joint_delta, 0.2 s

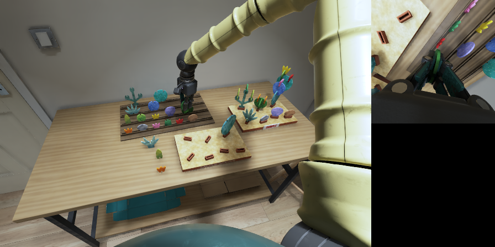R joints 130 28 24 100 -52 -47 -72, 773 -260 133, 1 0 -100, 95 31 1, 4. Torso joints 650. Base. Camera 127 -28 701, 66 -23 -71, -33 -94 0

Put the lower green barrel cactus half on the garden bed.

R528526480570462521466496 B500500500
